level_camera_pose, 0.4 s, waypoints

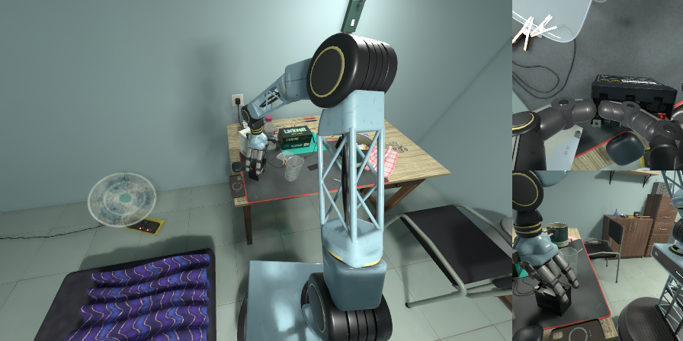R 32 655 682, 16 99 0, -45 7 -89, 1, tips 0 -14 158, 30 109 169, 0 11 161, -30 108 169. Base. Head 2 48. Camera 1497, 0 74 67, 100 0 0
R508664420516599500455507411001t500500500i500500500m500500500r500500500 B500500500 E500500

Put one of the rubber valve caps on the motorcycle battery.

R508664421516599500455507411000t500503499i500500501m500496498
